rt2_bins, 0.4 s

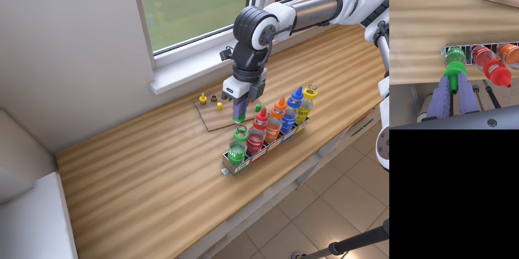R 546 146 270, 0 0 -100, 25 -97 0, 13. Base. Camera 248 426 661, 59 -28 -76, -47 -88 -4

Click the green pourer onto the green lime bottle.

0 121 126 126 128 128 128 254 128 128 128
